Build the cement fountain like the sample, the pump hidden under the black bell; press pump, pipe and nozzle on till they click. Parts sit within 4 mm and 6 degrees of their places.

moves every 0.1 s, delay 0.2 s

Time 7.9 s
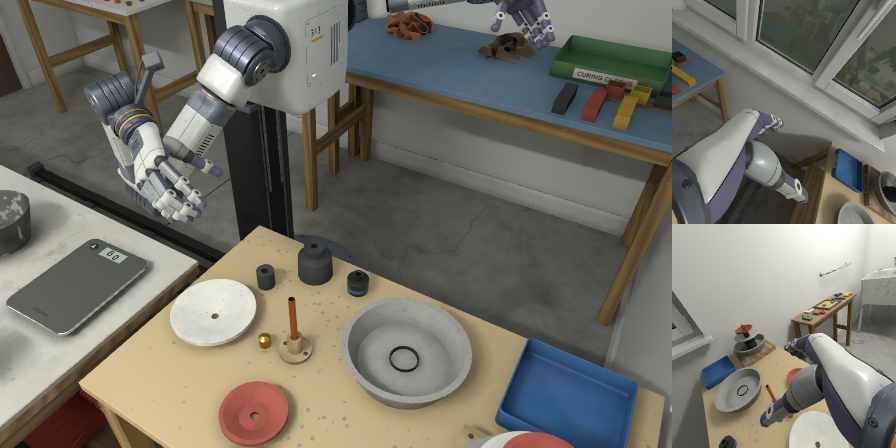C540 R451619416579559487495484401096t515488623i521606624m504606625r487607622l472604602e403668484 L591589500497561421404475485096t515512623i521394624m504394625r487393622l472396602e597593601

hold
B500500497
B502500489
B504500478
B506500466
B507500455
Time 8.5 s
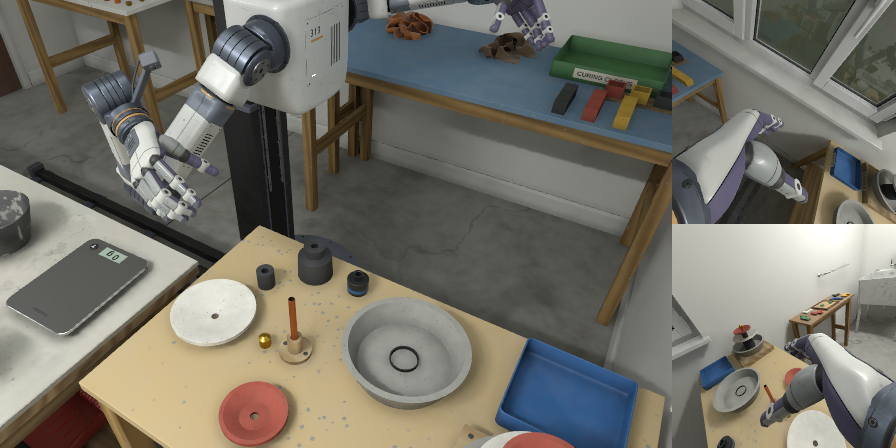C540 R446619417579559484492484402096t515488623i521606624m504606625r487607622l472604602e401668486 L589589496494561421404475488096t515512623i521394624m504394625r487393622l472396602e598593596

B509501445
B510501438
B511501432
B512502425
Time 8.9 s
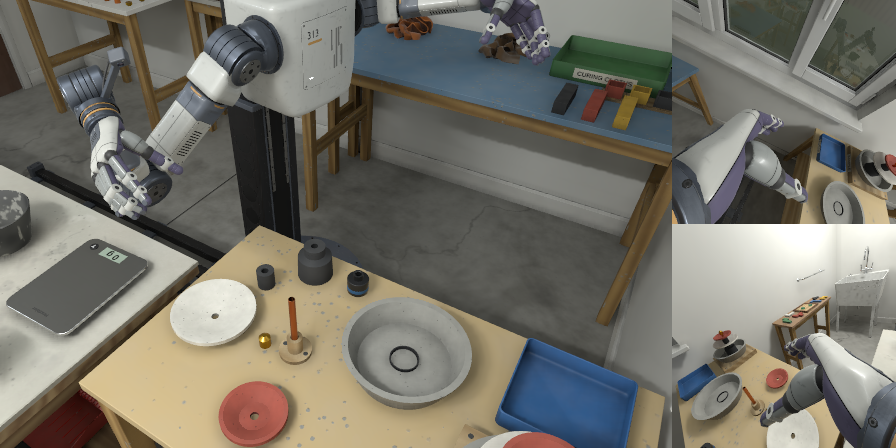C540 R429619419576559474480484403096t515488623i521606624m504606625r487607622l472604602e394668493 L581589479484561422403476500096t515512623i521394624m504394625r487393622l472396602e602593582

B513503420
B513504419
B513505418
B513506418
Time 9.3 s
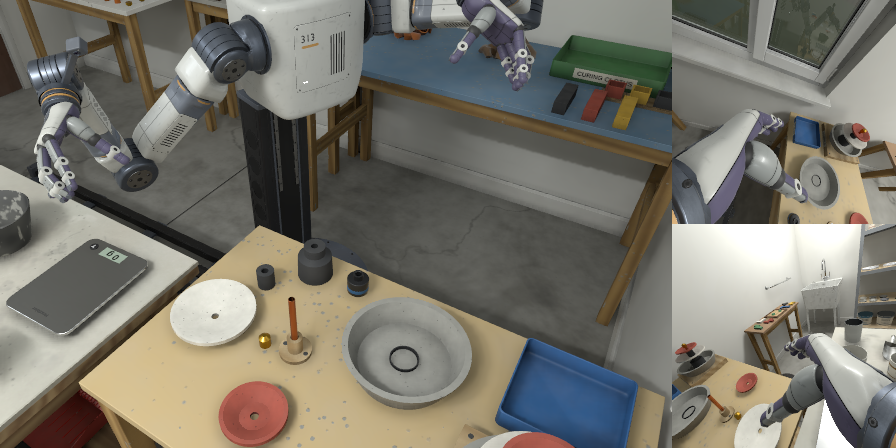C540 R401619429569559458459484410096t515488623i521606624m504606625r487607622l472604602e383668508 L562589455468561428405475522096t515512623i521394624m504394625r487393622l472396602e605593551

B512506422
B511506425
B509506432
B508506440
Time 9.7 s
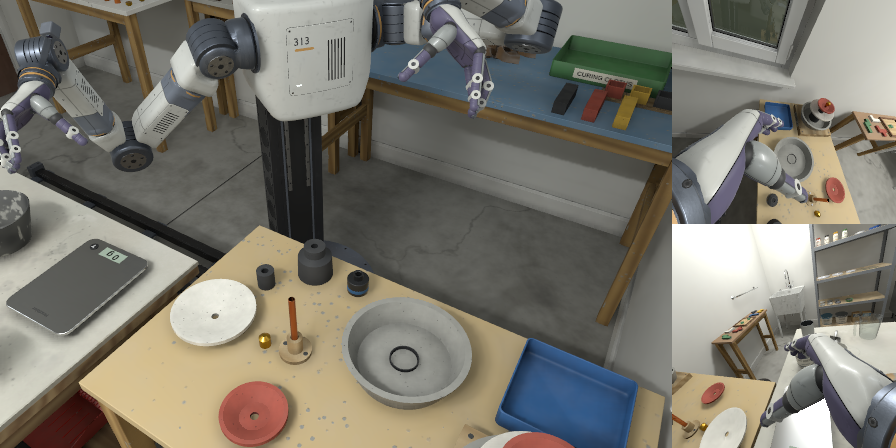C540 R375619447557559443439484422096t515488623i521606624m504606625r487607622l472604602e376668528 L538589435452561437413475543096t515512623i521394624m504394625r487393622l472396602e602593518

B507505449
B505505459
B503504469
B502502479
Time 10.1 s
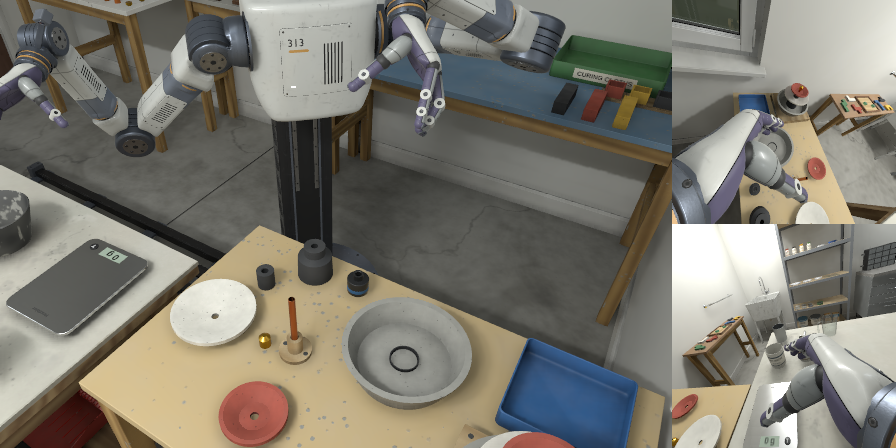C540 R360619465547559434427484434096t515488623i521606624m504606625r487607622l472604602e375668545 L518589425442561446422475557096t515512623i521394624m504394625r487393622l472396602e595593494

hold
hold
hold
hold
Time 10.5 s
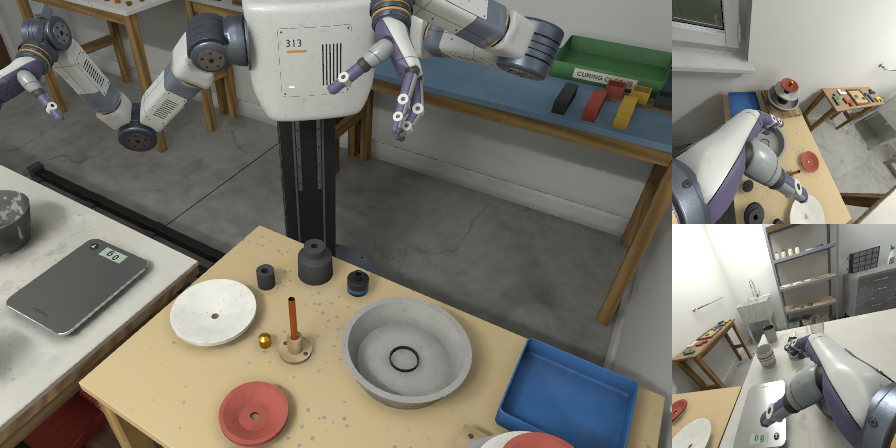C540 R356620471544559432424484437096t515488623i521606624m504606625r487607622l472604602e375668552 L512589423439561449425476561096t515512623i521394624m504394625r487393622l472396602e591593487

hold
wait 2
Rr500499500
Ri501500500m501500500r500482501l500495503
Ri502500500r501452490l503467506
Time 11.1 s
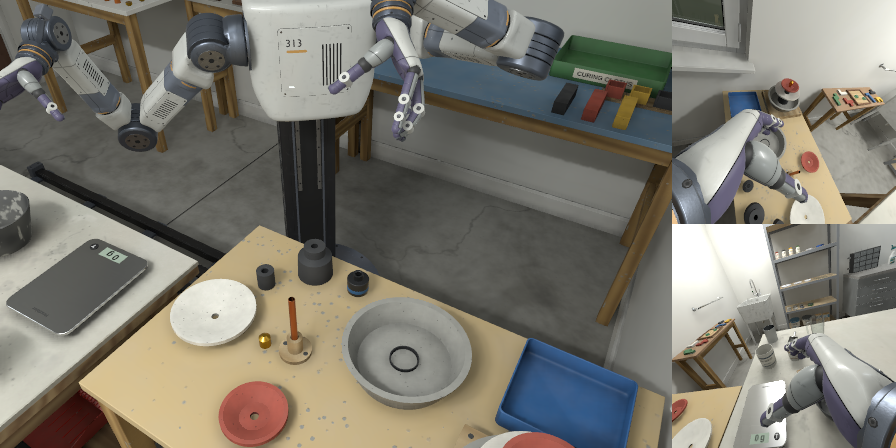C540 R356619471544559432424484437096t515488623i521606624m504606625r487607622l472604602e375668552 L512589423439561449425475561096t515512623i521394624m504394625r487393622l472396602e591593487

Ri502500500m502500500r502438461l507440489
Rr502457449l507443460
Rr501483462l502471455
Rr501498481l501495470
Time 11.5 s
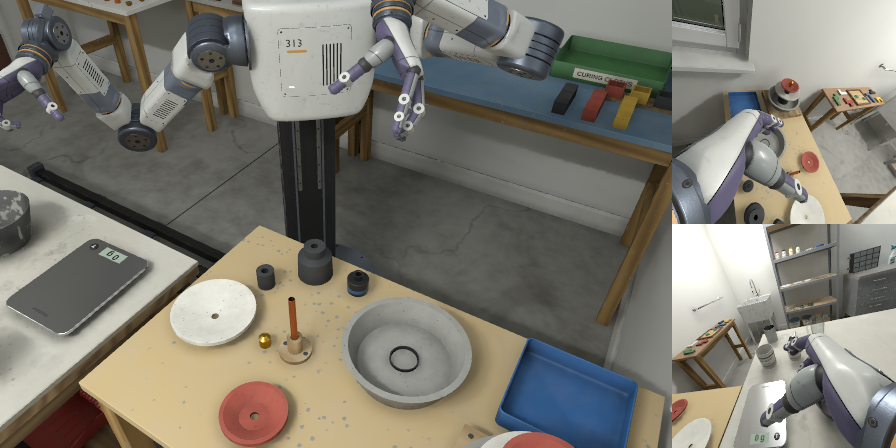C540 R356619471544559432424484437096t515488623i523605624m506606625r489547597l477555601e375668552 L512589423439561449425475561096t515512623i521394624m504394625r487393622l472396602e591593487

Rl501501491
Rr500500495l501500498
Rr500500498l500500498 Lr500501500
Rl500500498 Li501500500m501500500r500518501l500505503
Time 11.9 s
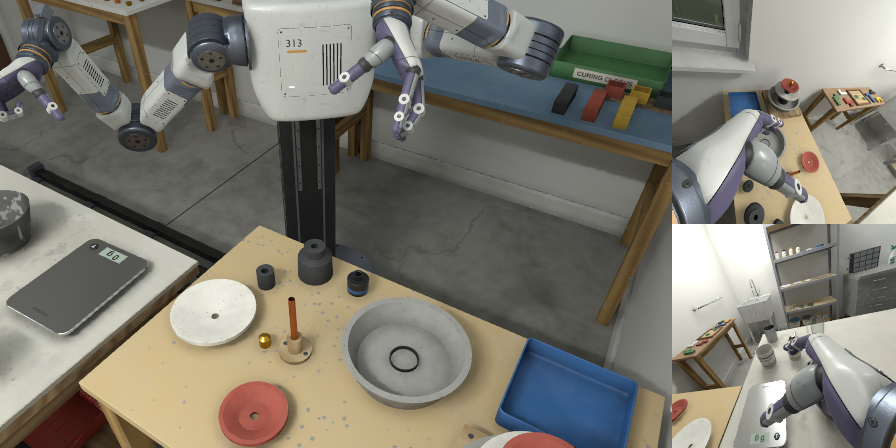C540 R356619471544559432424484437096t515488623i523606624m506606625r490540568l479539562e375668552 L512589423439561449425475561096t515512623i521394624m504394625r487393622l472396602e591593487

Li502500500r501547490l503533506
Li502500500m502500500r502562461l507560489
Lr502544450l507557460
Lr501517458l502529455
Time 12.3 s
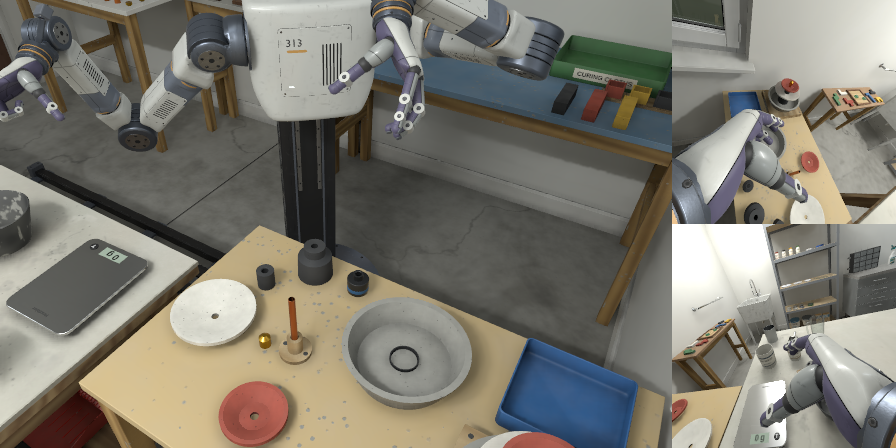C540 R356619471544559432424484437096t515488623i523606624m506606625r490540566l479539560e375668552 L512589423439561449425475561096t515512623i522395624m505394625r488429618l474418609e591593487

Lr501502480l501506472
hold
R501500499t500504501i500494501m500495500 L501501500t500496501i501506501m500505500l501499495
R508502491500498498500t500512501i500492501m500488500 L509506501500502498500t500488501i500515501m500512500r500500499
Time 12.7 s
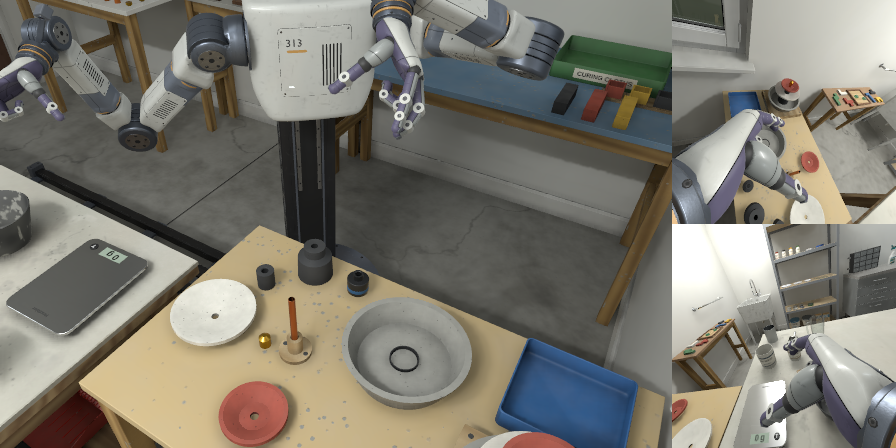C540 R356619471544559432424484437096t515488623i523606624m506606625r490540566l479539560e375668552 L512589423439561449425475561096t515512623i523394624m506394625r490460568l478462564e591593487

R517505481500495496500i501493501 L519514502500505496500t500488501i500514501m500512500
R528507469500492494500t500506500i501495500m500495500 L532523504500508494500t500487500i500511500m500512500
R535509461500491493500t500504501m500498500r500500499l500500499 L540529505501511492500t500489500i500504500m500511500
R539510457500490492500t499500500i500498500 L545532506501512491500t500494500i500504500m500505500
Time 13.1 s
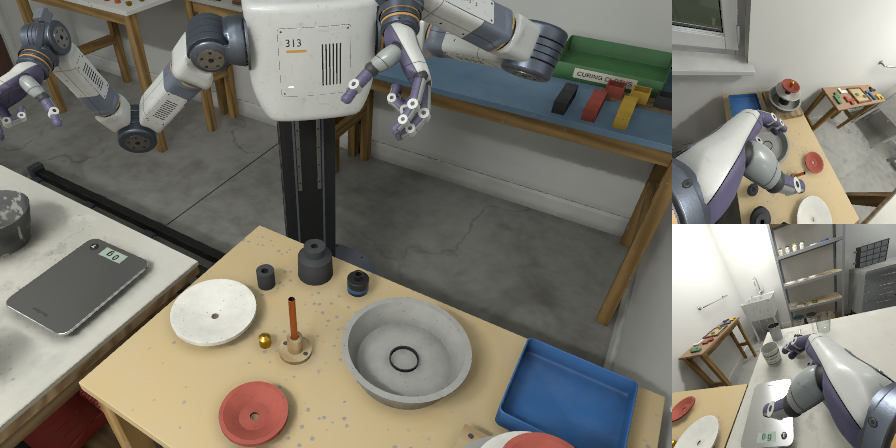C540 R360621466548558434426487434083t515499624i524597626m506595625r490540566l479539560e375669551 L517593424439563452426478564078t515501624i523409626m506406625r490460566l479461560e594595489

R540510457500489492500t499500500 L545532506500512491500t500496500i500504500m500505500e537519539
R542508459501489492500t500499500 L545533506500512491500t500489500i500505500m500504500r500500499l500500499e534518541
R544506462501489494500 L544533506500512491500t500498500i500502500m500502500r500500499l500501500
R547504465501490495500r500500501 L545533506501512491500r500501500
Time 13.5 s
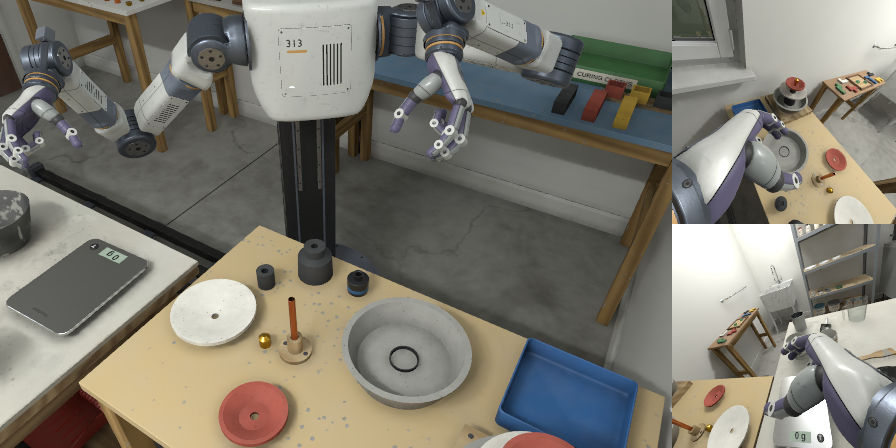C540 R376624449563552442435495424080t514500624i524595626m506594625r490540566l478539559e374669544 L534605426440570461435486575062t515492624i523415626m506414625r490460566l479461560e609604501

R550503467501490496500 L545533506501512491500r500500501
R551501470501489496500 L545532506501512491500
R552500471500489497500 L544533506500512490500
R553499474500489497500 L544533506500512490500
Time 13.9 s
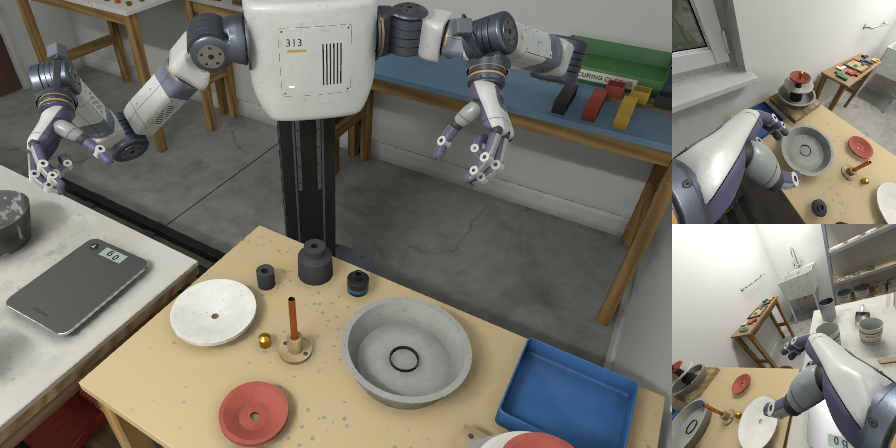C540 R398626434575548455448501414080t515499625i524595626m506594625r490540566l478539559e370665533 L554620429445579473449493586059t515490624i523416626m506416625r490460566l479461560e621612521

R555499476501489498500 L543532505500512491500
R556498480501489499500 L536526504500510493500
R557498484501490500500 L527520504500507494500
R558498487501490501500 L514511503500504496500
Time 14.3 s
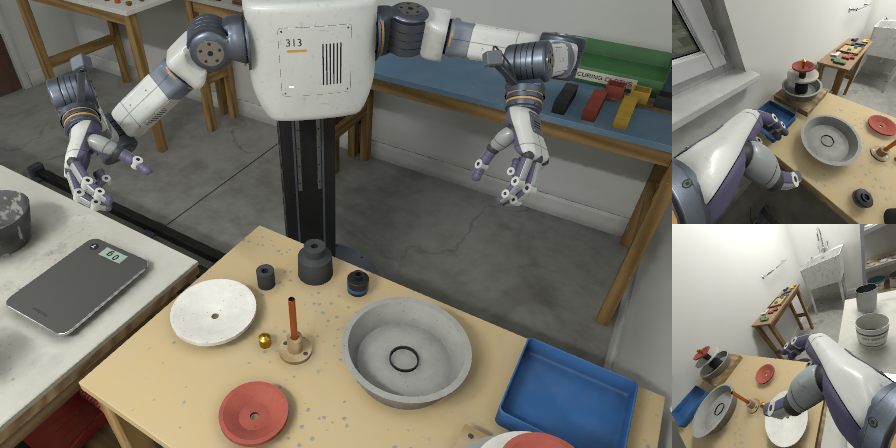C540 R420625425583546468462503407080t515499625i524595626m506594625r490540566l478539559e367659521 L571633431451585481463499593060t515490624i523416626m506416625r490460566l479462560e626614533

R559498489501490501500 L506505501
R559499491500489502500
R559500494500489503500
R560502498500489505500
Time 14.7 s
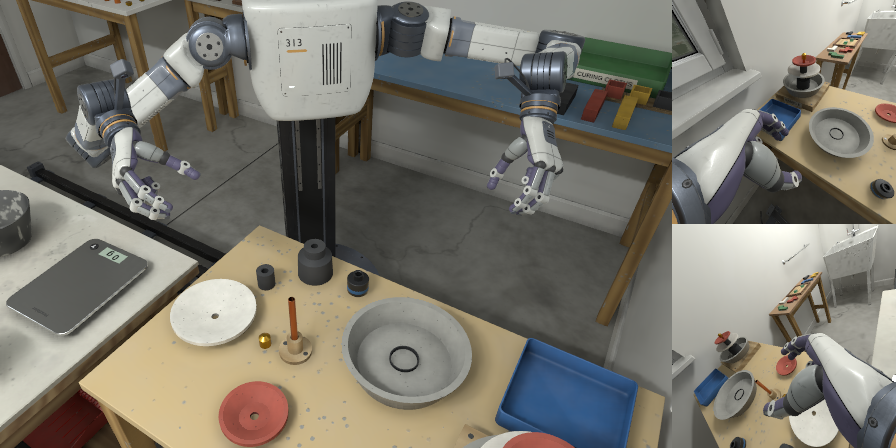C540 R440625421585548479474504404080t515499625i524595626m506594625r490540566l478539559e366654510 L575636432453587483466500594060t515490624i523416626m506416625r490460566l479462560e626615536

R561503501500490506500
R560506504500490507500
R559509507500490507500
R558514510500490509500
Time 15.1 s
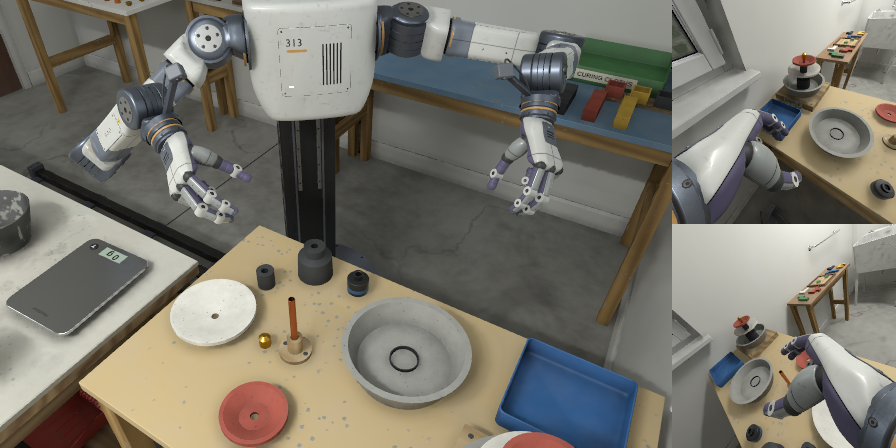C540 R464626421584553491488503401080t515499625i524595626m506594625r490540566l478539559e374653494 L575636432453587483466500594060t515490624i523416626m506416625r490460566l479462560e626615535

R555518512500491511500
R553525514499491513500
R548530515499491514500
R539538515498492517500
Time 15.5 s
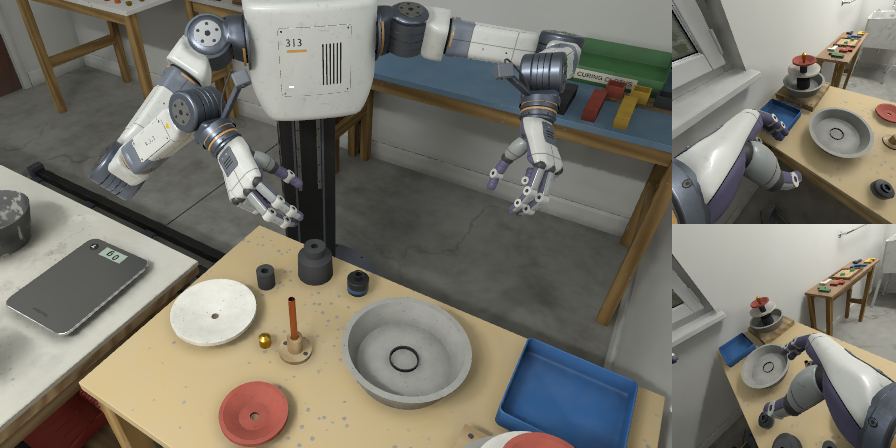C540 R486633425577564502501502400080t515499625i524595626m506594625r490540566l478539559e389654480 L575636432453587483466500594060t515490624i523416626m506416625r490460566l479462560e626615535

R530543514497494518500
R522550512497495517500
R516555510497496515500
R511558507498498510500
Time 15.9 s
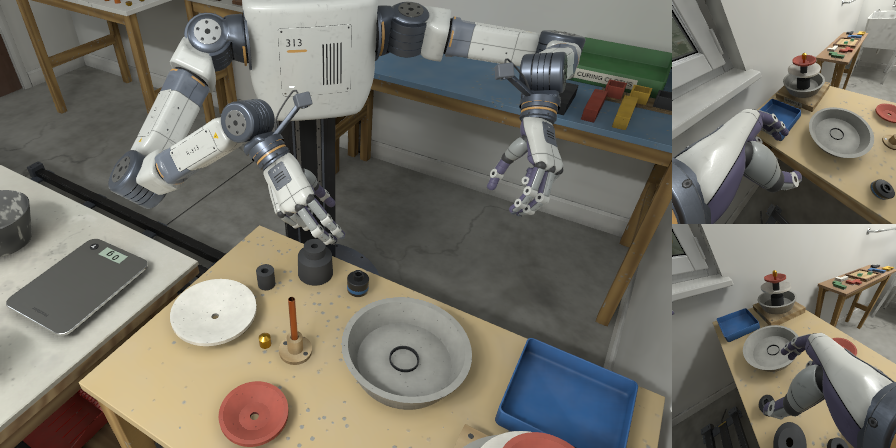C540 R501651431558581507511500401080t515499625i524595626m506594625r490540566l478539559e402656474 L575636432453587483466500594060t515490624i523416626m506416625r490460566l479462560e626615535

R508557504
R506549502
R504537501e497512512
R502520500e498505506 Le500497501
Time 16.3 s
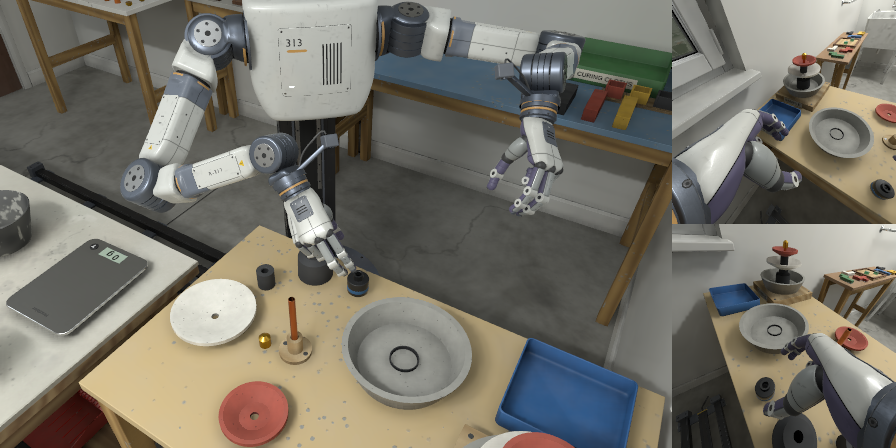C540 R504671433550586507513500401080t515499625i524595626m506594625r490540566l478539559e404662478 L575636432453587483466500594060t515490624i523416626m506416625r490460566l479462560e626615535

R500508500
hold
R500500500
hold
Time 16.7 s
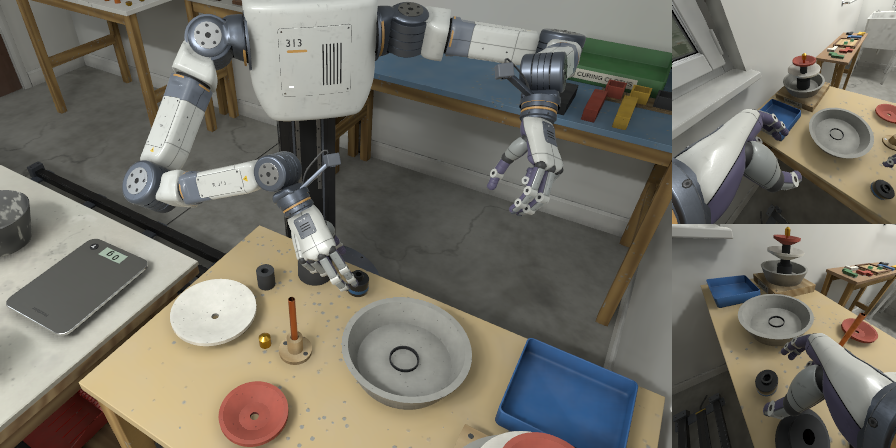C540 R505679433550586506513500401080t515499625i524595626m506594625r490540566l478539559e403665481 L575636432453587483466500594060t515490624i523416626m506416625r490460566l479462560e626614536

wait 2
R504507500t500509500i500490500m500489500
R509514501t500510500i500489500m500488500
R512521502t500510500i500489500m500488500
R513521501t500509500i500489500m500488500
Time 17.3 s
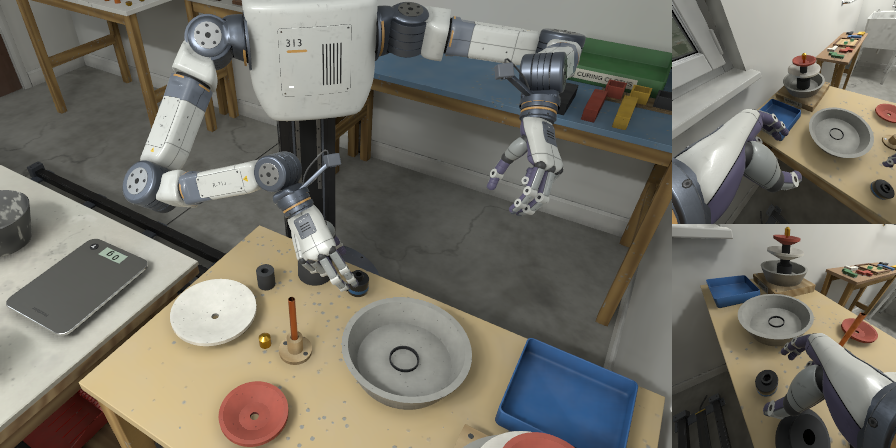C540 R506679433550586506513500401076t515501625i524592626m506592625r490540566l478539559e404666481 L575636432453587483466500594060t515490624i523416626m506416625r490460566l479462560e626614536

R511519501t500509500i500489500m500488500
R509516501t500509500i500488500m500488500
R506509501t500509500i500494500m500495500
R502504500t500502500i500494500m501500500
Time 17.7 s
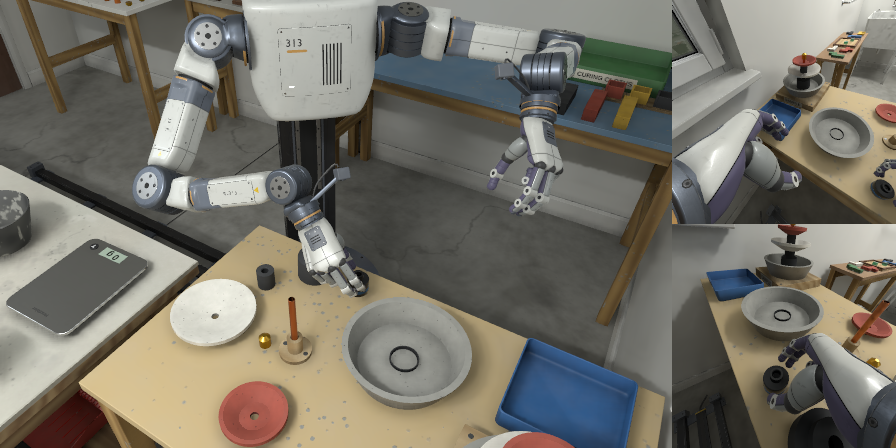C540 R510687433550586506513500401047t515514625i524577626m506575625r490540566l478539559e407669483 L575636432453587483466500594060t515490624i523416626m506416625r490460566l479462560e626614536

Rt500505499i499498499m500497499r500500499
Rt501511498i499495499m500493498r500500497l501501498
Rt501517496i499493498m499491497
Ri499492498r500500497l501501497
Rt501518496i499490498m500489497r500500497
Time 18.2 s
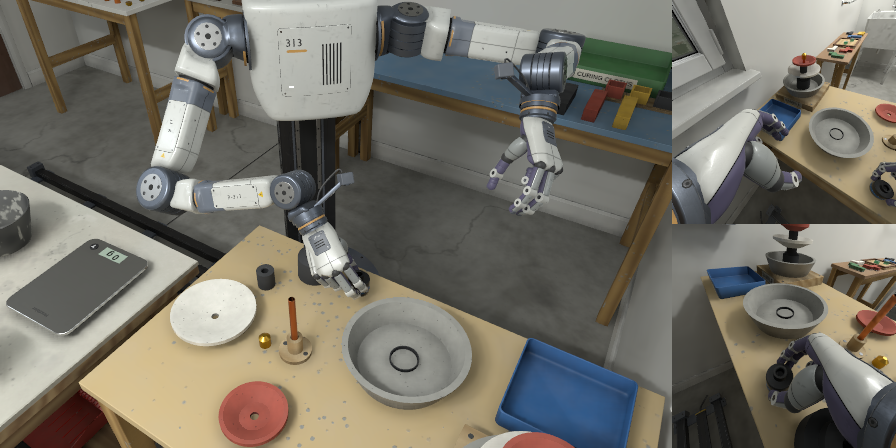C540 R512690434550586506513500401038t515518625i524571625m506570625r490540565l479539558e408670484 L575636432453587483466500594060t515490624i523416626m506416625r490460566l479462560e626614536

Rt500513498i499493499m500492498r500500497l500500498
Rr500500497l500500498
Rr500500497l500500498
Rt500515498i499492499m500491498l500501498
Rt500514498m500492498r500501497l500501498
Rt501516497i499492498m500491498l500501498
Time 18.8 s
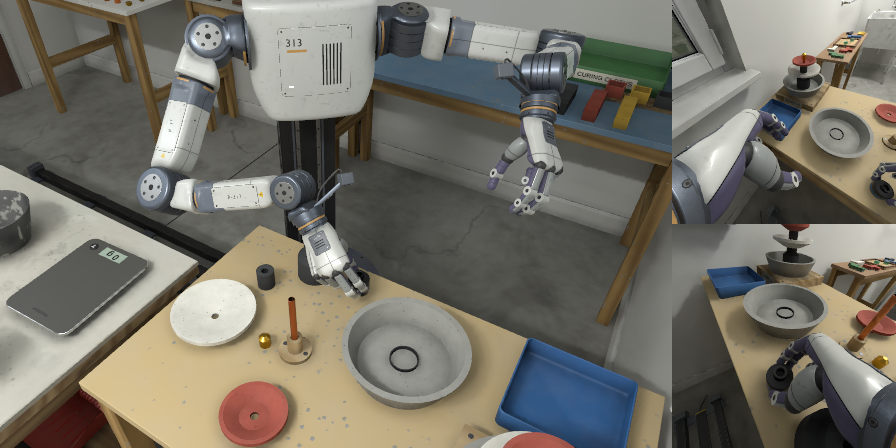C540 R512690434550586506513500401037t515518624i524570626m506570625r490540559l479540554e408670484 L575636432453587483466500594060t515490624i523416626m506416625r490460566l479462560e626614536

Rt501518496m500491497l500501498
Rt501519496i499491497m500490497r500501499
Ri499491498
Rt500513498i499494499m500493498r499501499
R501494500t500514498m500492498r499501499
R501482498t501516497i499492498r500502499
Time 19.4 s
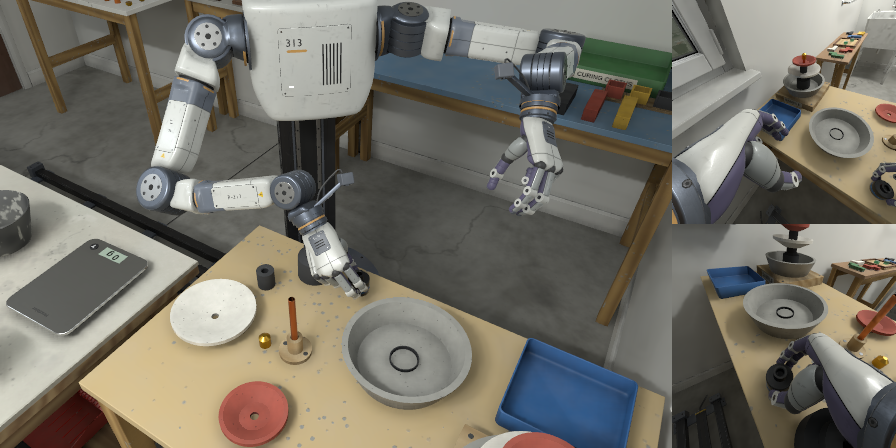C540 R512690434550586506513500401037t515518624i524569625m506570625r490541557l478542551e408670484 L575636432453587483466500594060t515490624i523416626m506416625r490460566l479462560e626614536

R504467491t501517497m499491497
R507458481t501514497i499493498m499492497e514481474
R513459470501501500500t501515498e521477470
R517468458t502517497m500491497
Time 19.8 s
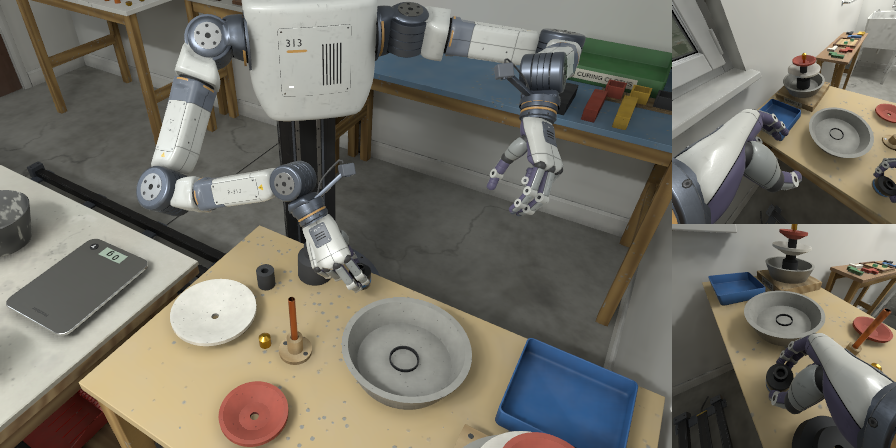C540 R512682432550586506513500401037t515517624i524569625m506570626r490543556l478542551e410669482 L575636432453587483466500594060t515490624i523416626m506416625r490460566l479462560e626614536

R521480451500501500500t502519496i499492498
R521490447t502520496m500491497
R522497446499502500500
R522504445t501519497m500490497
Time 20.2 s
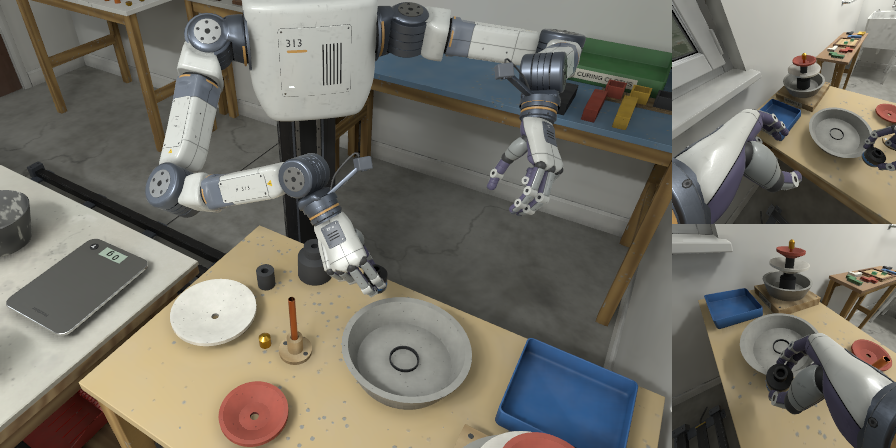C540 R519670415550586507512501401037t515517624i524569625m506569625r490543556l478542551e419660471 L575636432453587483466500594060t515490624i523416626m506416625r490460566l479462560e626614536

R521512450500502500500
R518521455
R513526467
R507526480499501500500e514498500
